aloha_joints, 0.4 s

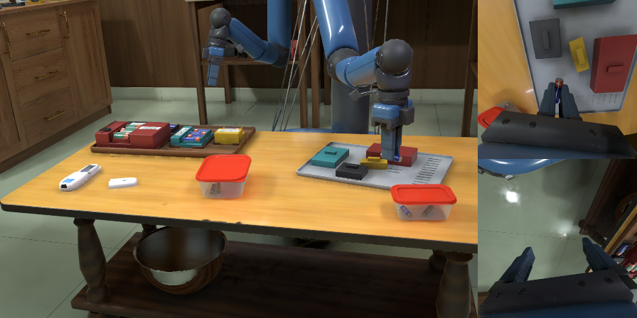R joints -24 -5 134 0 -113 31, 387 -79 102, 25 11 -96, 11 98 14, 94. L joints 85 29 81 0 -110 35, 126 737 67, 0 1 -100, -86 -50 0, 13. Torso joints 298. Base. Camera 712 1750 505, -20 -91 -36, -97 24 -6
[1.482, 0.515, 1.411, 0.000, -1.918, 0.614, 0.14, -0.418, -0.086, 2.336, -0.001, -1.976, 0.546, 1.00, 0.298, 0.000, 0.000, 0.000]

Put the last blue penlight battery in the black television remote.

[1.272, 0.282, 1.798, -0.005, -1.972, 0.369, 0.00, -0.418, -0.086, 2.335, 0.000, -1.976, 0.546, 1.00, 0.298, 0.000, 0.000, 0.000]
